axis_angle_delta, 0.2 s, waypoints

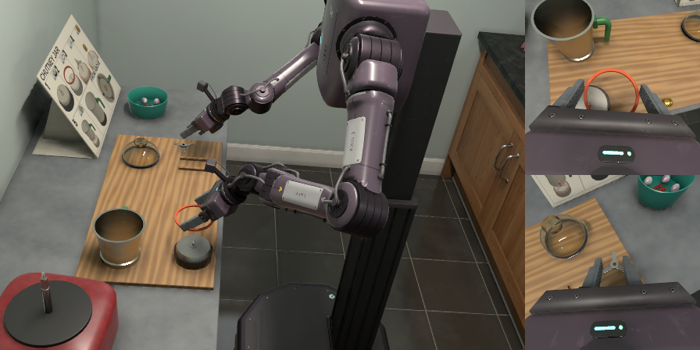R 458 -266 76, 63 -27 -73, -39 -92 0, 34. L 414 152 110, 67 -19 -72, -28 -96 -1, 96. Base. Camera 364 1357 1148, -7 -80 -60, -99 1 10

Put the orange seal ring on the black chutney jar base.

right position: 0.0 0.0 0.0
left position: -1.3 3.9 -0.5; rotation: 0.85 -0.03 0.53 0.1; gripper: 9.1
base: 0.0 0.0 0.0
